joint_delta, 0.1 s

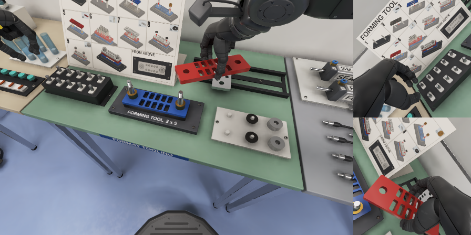R joints 140 36 -114 111 87 -60 63, 515 -94 129, 0 -1 -100, 97 26 0, 54, tips 15 10 125, 24 79 125, 7 79 125, -10 42 56, -22 42 51. L joints 107 71 -74 85 102 -72 -16, 555 399 142, 6 -4 -100, -85 52 -7, 18, tips 15 -31 124, 24 -64 126, 6 -63 125, -10 -40 66, -21 -39 60. Torso joints 176. Camera 160 1 396, 58 0 -82, 0 -100 0

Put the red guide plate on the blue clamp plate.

R515393506491494448686485t502530495i499484497m499485496r500500500l500500500 L499500500500500501500501t500500500i500500500m500500500r500500500l500500500
